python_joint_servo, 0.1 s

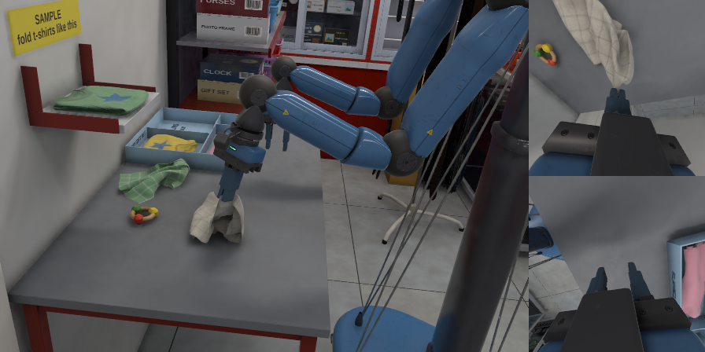R joints -5 11 99 6 -109 -78, 495 -160 923, 1 10 -99, 100 -9 0, 40. L joints 4 18 98 -6 -102 -131, 580 274 974, 23 12 -96, -80 58 -12, 2. Torso joints 755. Base. Camera 457 1141 1443, 5 -90 -43, -99 -8 7
right.servo_j([-0.079, 0.187, 1.736, 0.107, -1.906, -1.366])
right.gripper.move(0.040)
left.servo_j([0.069, 0.312, 1.707, -0.107, -1.773, -2.287])
left.gripper.move(0.002)
torso.move(0.755)
base.move(0.000, 0.000, 0.000)

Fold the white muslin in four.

left.servo_j([0.132, 0.307, 1.634, -0.076, -1.745, -2.319])
left.gripper.move(0.000)
